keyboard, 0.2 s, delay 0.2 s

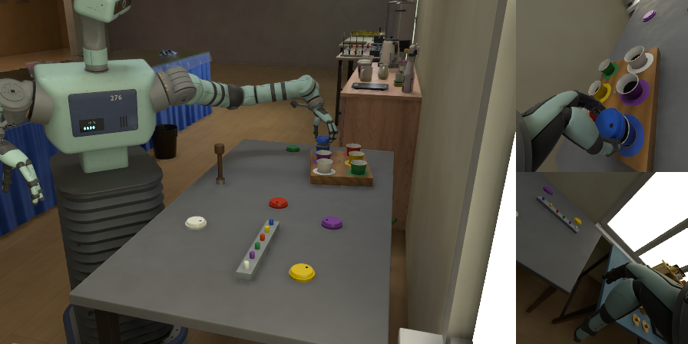R -473 360 841, 0 100 0, 88 0 -47, 81, tips 13 -10 103, 18 89 104, 3 90 105. L 246 479 1646, -1 100 0, -73 0 69, 52, tips 13 -8 104, 19 -74 105, 5 -72 105. Base. Camera 575, 0 35 94, 100 0 0

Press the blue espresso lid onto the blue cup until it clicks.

L> f7 q1 x16 thumb -1 -12 -4 index 0 6 -1 middle 0 5 -1
